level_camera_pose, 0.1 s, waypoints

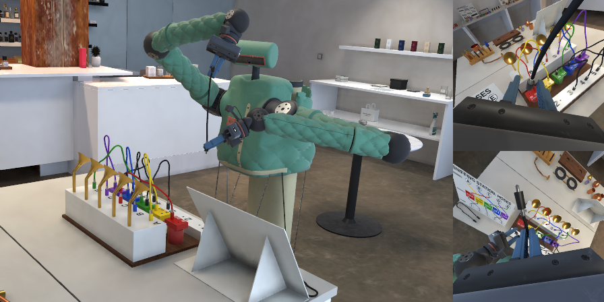R -39 160 1694, -36 86 -37, -93 -36 7, 5. L -42 418 1700, -85 47 -24, -4 40 92, 34. Base. Camera 780, 2 25 97, 100 -6 0
R490540673464586463407464507005 L490605675415547476496540592034 B500500500

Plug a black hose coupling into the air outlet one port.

R490540673464586463407464507000 B500500501
